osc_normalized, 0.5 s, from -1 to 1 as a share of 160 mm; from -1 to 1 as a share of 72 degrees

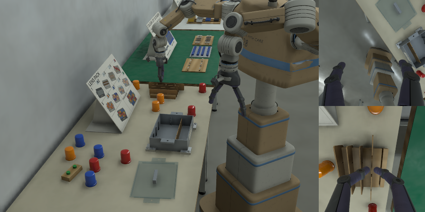R 279 -603 74, 0 1 -100, -61 -80 0, 8, tips 0 -13 146, 0 12 146. L 402 247 307, 0 0 -100, 32 -95 0, 126, tips 0 75 146, 0 -74 147. Base. Camera 1103 1222 933, -36 -81 -46, -91 42 -4

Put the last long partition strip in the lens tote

[0.003, -0.001, 0.002, -0.001, -0.003, 0.007, 0.86, 0.000, 0.000, 0.000, 0.000, 0.000, 0.000, 0.000, 0.000, 0.000, 0.000, 0.000, 0.000, -1.00, 0.000, 0.000, 0.000, 0.000, 0.000, 0.000, 0.000, 0.000, 0.000]
